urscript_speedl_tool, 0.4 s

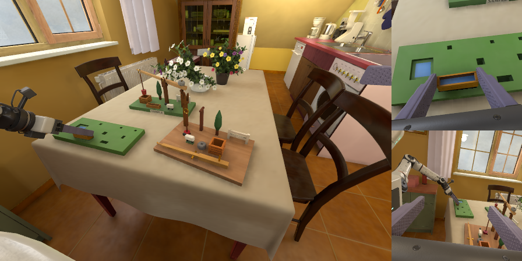R 225 62 148, -92 7 38, 38 1 92, 128. L -467 366 481, 23 72 65, 96 -5 -28, 79. Base. Camera 417, 0 60 80, 100 0 0

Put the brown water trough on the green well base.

speedl(in_tool([0.000, 0.000, 0.000, 0.00, 0.00, 0.00]), a=5) # right
rq_move(0) # right
speedl(in_tool([-0.006, -0.003, 0.006, 0.03, 0.10, 0.04]), a=5) # left
rq_move(116) # left
set_base([0.000, 0.000, 0.000])
